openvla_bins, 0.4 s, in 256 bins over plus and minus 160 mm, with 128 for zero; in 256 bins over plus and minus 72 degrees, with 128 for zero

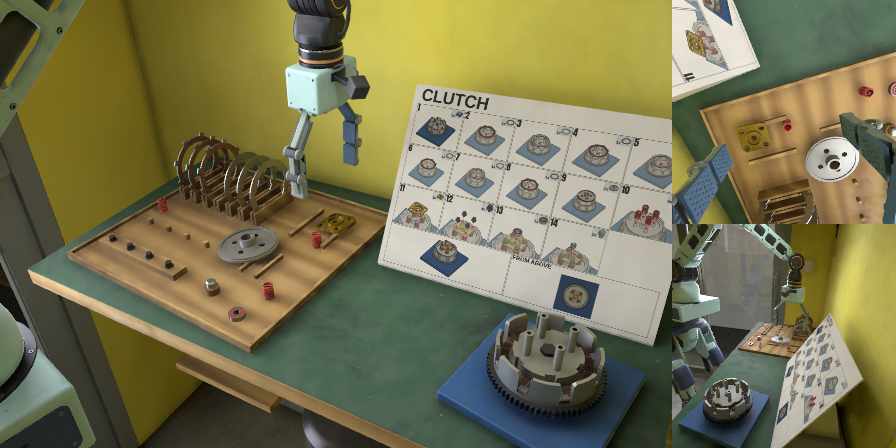R -15 -78 950, 3 84 54, -59 45 -67, 121. Base. Camera 610, -6 -84 -54

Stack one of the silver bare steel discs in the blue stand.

89 95 181 144 115 144 223 128 128 128
